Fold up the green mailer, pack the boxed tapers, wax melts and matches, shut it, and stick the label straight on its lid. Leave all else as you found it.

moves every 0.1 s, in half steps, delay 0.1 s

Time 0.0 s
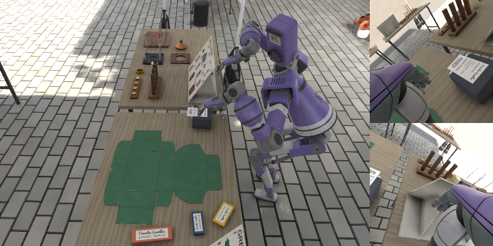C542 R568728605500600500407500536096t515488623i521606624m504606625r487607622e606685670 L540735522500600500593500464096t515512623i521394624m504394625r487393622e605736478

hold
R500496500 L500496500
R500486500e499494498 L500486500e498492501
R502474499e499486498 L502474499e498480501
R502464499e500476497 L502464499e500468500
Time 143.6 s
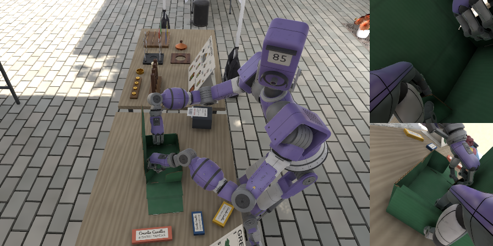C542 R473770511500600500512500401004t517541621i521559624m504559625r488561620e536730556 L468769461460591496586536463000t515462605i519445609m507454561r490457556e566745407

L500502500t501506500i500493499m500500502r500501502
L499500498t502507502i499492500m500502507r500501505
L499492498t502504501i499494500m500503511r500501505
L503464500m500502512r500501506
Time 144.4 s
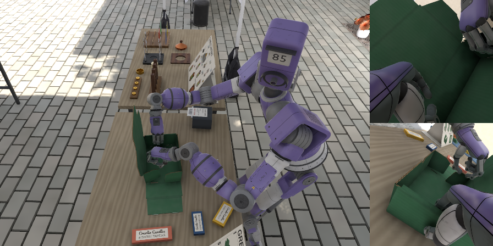C542 R473770511500600500512500401004t517541621i521559624m504559624r488561621e536730556 L471759464459591497582536456001t517465606i518441608m506457575r490460566e564742405

L532498557491534505500i500505500
L532498557491536505500t500499500i500505500
L533498559491536505500t500498500i500504499e484482490
L530496559491536505500t500497500
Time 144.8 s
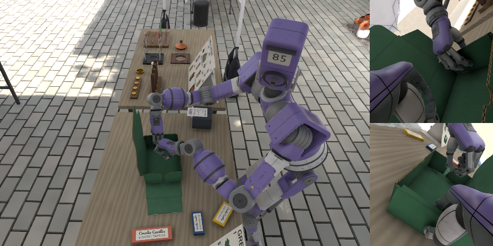C542 R473770511500600500512500401004t517541621i521559624m504560625r488561621e536730556 L478758477455589502566535433000t518463607i519446609m506457574r490460566e561740404

L532498557493536504500t500496500
L532498557491536502500t500496500
L532498557490536504500t500500499
L530498559491536505500t500498498i500503498m500500499r500499499
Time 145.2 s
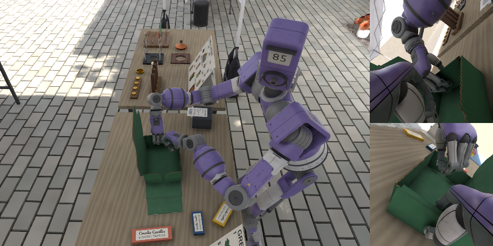C542 R473770511500600500512500401004t517541621i521559624m504560625r488561621e536730556 L486757490453588508545531416000t517460607i519448608m506457574r490460566e556736404

L529498557493534504500i501503498m500500497r500500497
L532496557493534504500t501492495i502508495m500500497r500500497
L532496557491536505500t501496498i501504498m500500497r500500497
Ri499490497m501490496 L530496559491536505500t500499500i500502500m500500497r500500497
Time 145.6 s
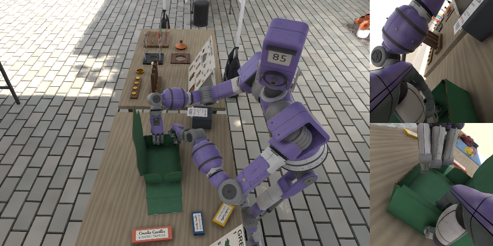C542 R473770511500600500512500401004t517541621i521559624m504560625r488561621e536730556 L494756504452587515516526405000t517460606i519449607m506457571r490460563e550732407

L526502554491532502500m500500497r500500497
L516534537496520501500t500499499i500501499r500499498
L500562518498508501500m500499499
L483550504r500499500
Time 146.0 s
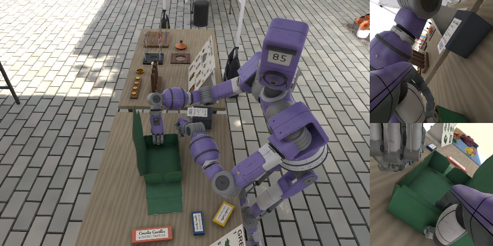C542 R473770511500600500512500401004t517541621i520560625m504560625r488561621e536730556 L497762513453586519501522402000t517461606i519449607m506456568r490459560e548731412

L470522497
L478508496
L490498498
L499470498
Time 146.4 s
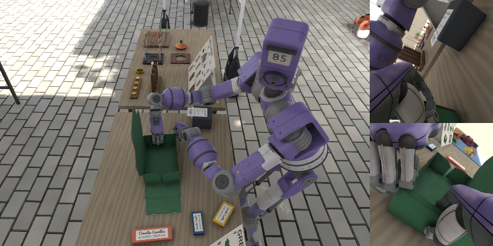C542 R473770511500600500512500401004t516541621i520560625m504560625r488561621e535730556 L494765512453586519501522402000t518460605i519449607m506456568r490459560e547730413

Rt501522489i500489496m500489495 L497442500
L473450497
L449478494
L461496494
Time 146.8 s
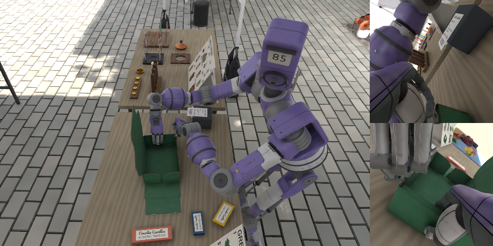C542 R473770511500600500511500401004t516541621i520560625m503559624r488561621e535730556 L490756512453586519501522402000t517460606i519449607m506456568r490459560e543725413

L486498499
hold
hold
hold
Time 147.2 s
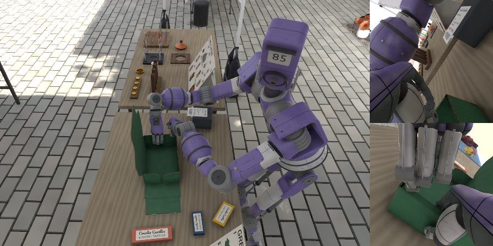C542 R473770511500600500512500401003t516541621i520560624m503559624r488561621e535730556 L487756512453586519501522403000t517460606i519449607m506456568r490459560e542724414

hold
L500502500
L503502500
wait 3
Rt500518492i500492498r500500501 L496510498500502500500
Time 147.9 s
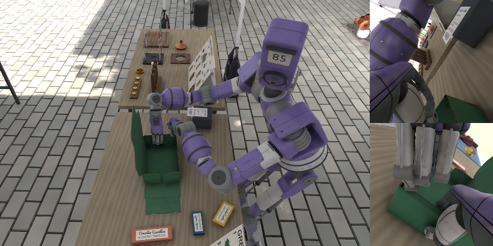C542 R473770511500600500512500401003t516541621i520560624m503559624r488561621e535730556 L488756512453586519501522402000t517460606i519449607m506456568r490459560e542725413

Rt500515493i500494498m501490495 L493518495500504500500
Rt500513494i500495498m501491495 L495522494500504500500
Rt499512495i500496499m501492496r500499500 L497524497
R501512502t499511496r500497499 L500526497
